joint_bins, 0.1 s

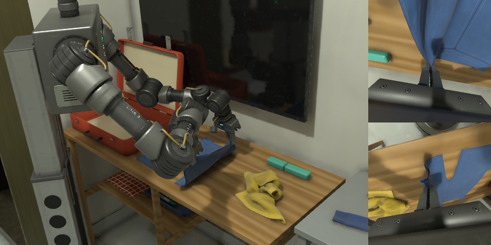R joints 42 25 -67 112 -79 -45 117, 405 -76 880, 17 32 -93, -62 77 14, 4. L joints 30 1 -31 71 -18 -85 80, 602 115 837, 28 13 -95, -53 85 -4, 4. Torso joints 867. Base. Camera 261 -1461 1727, 8 89 -44, 99 -12 -7

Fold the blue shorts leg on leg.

134 125 120 132 128 130 140 12 124 129 133 136 126 125 126 0 127 128 128 128
